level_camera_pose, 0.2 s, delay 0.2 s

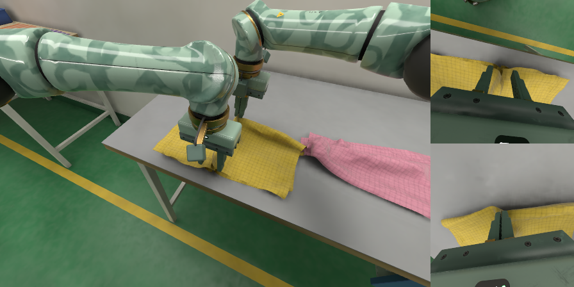R 70 318 406, -3 100 0, 91 2 -42, 2. L -10 331 239, 1 100 -1, -91 1 42, 38. Base. Head 0 48. Camera 515, 0 74 67, 100 0 0
R518579351497600500591502458002 L498583310501600499409501542038 B500500500 E500500

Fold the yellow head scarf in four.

R518579351497600500591502458000 L499583313501600500409500542041
